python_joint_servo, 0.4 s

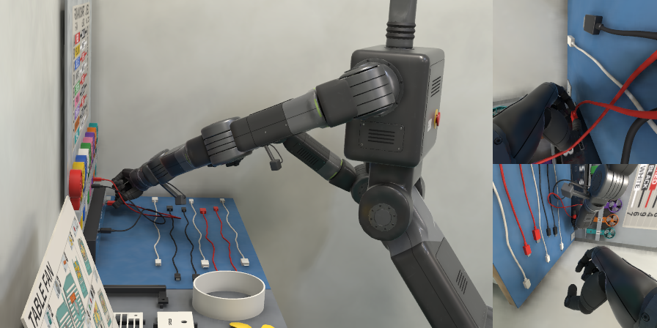R joints 11 7 -24 118 -14 -71 -37, 493 -154 119, 54 -54 -64, 71 71 0, 14, tips 17 26 107, 17 68 108, 6 43 74, -10 41 66, -21 39 59. L joints 66 6 -94 40 18 -19 6, 715 55 19, 68 35 -65, -45 89 1, 10, tips 17 -29 107, 17 -65 108, 6 -44 74, -10 -41 64, -22 -39 58. Torso joints 340. Base. Camera -297 1675 601, 35 -91 -23, -93 -37 6
right.servo_j([0.195, 0.124, -0.416, 2.062, -0.252, -1.241, -0.645])
right.gripper.move(0.014)
right.move_thumb(0.017, 0.026, 0.107)
right.move_index(0.017, 0.068, 0.108)
right.move_middle(0.006, 0.043, 0.074)
right.move_ring(-0.010, 0.041, 0.066)
right.move_little(-0.021, 0.039, 0.059)
left.servo_j([1.145, 0.101, -1.632, 0.692, 0.313, -0.339, 0.098])
left.gripper.move(0.010)
left.move_thumb(0.017, -0.029, 0.107)
left.move_index(0.017, -0.065, 0.108)
left.move_middle(0.006, -0.044, 0.074)
left.move_ring(-0.010, -0.041, 0.064)
left.move_little(-0.022, -0.039, 0.058)
torso.move(0.340)
base.move(0.000, 0.000, 0.000)

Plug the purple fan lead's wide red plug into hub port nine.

right.move_thumb(0.017, 0.025, 0.107)
right.move_little(-0.022, 0.039, 0.059)
left.servo_j([1.129, 0.125, -1.606, 0.768, 0.254, -0.389, 0.129])
left.gripper.move(0.009)
left.move_thumb(0.017, -0.030, 0.106)
left.move_index(0.018, -0.064, 0.108)
left.move_ring(-0.010, -0.040, 0.065)
left.move_little(-0.021, -0.040, 0.059)
